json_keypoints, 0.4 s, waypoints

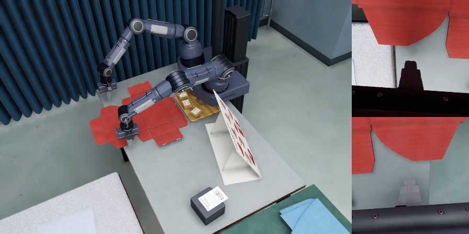R 643 -183 827, 8 -7 -99, 100 3 8, 0. L 654 236 824, 6 0 -100, -100 6 -6, 0. Base. Camera 827 1350 2132, -26 -64 -72, -90 43 -6
{"right": {"points": [634.1, -175.1, 946.2, 633.5, -183.4, 826.0, 653.4, -182.9, 827.6]}, "left": {"points": [646.5, 235.4, 943.4, 644.0, 236.2, 823.0, 664.0, 234.9, 824.3]}, "base": [0.0, 0.0, 0.000]}

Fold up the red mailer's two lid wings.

{"right": {"points": [660.6, -167.0, 912.0, 656.5, -167.6, 791.7, 676.6, -166.6, 792.7]}, "left": {"points": [667.7, 220.1, 910.6, 664.7, 220.7, 790.2, 684.6, 218.9, 791.3]}}
